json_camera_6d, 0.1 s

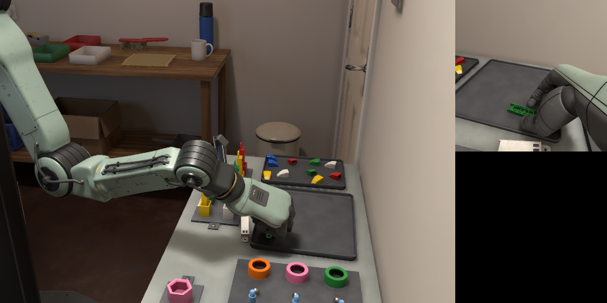R 97 157 1058, 14 59 80, 96 13 -26, 10, tips 19 35 149, 21 77 150, 8 52 90, -13 48 80. Base. Camera 617, 1 -91 -42
{"arm": {"position": [0.097, 0.157, 1.058], "rotation": [0.251, -0.801, 0.544, 0.958, 0.127, -0.256], "gripper": 0.010, "thumb": [0.019, 0.035, 0.149], "index": [0.021, 0.077, 0.150], "middle": [0.008, 0.052, 0.090], "ring": [-0.013, 0.048, 0.080]}, "base": [0.000, 0.000, 0.000]}

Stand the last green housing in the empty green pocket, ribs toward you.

{"arm": {"position": [0.097, 0.160, 1.059], "rotation": [0.251, -0.801, 0.543, 0.958, 0.127, -0.255], "gripper": 0.008, "thumb": [0.019, 0.038, 0.149], "index": [0.021, 0.075, 0.150], "middle": [0.008, 0.052, 0.090], "ring": [-0.013, 0.048, 0.080]}, "base": [0.000, 0.000, -0.001]}
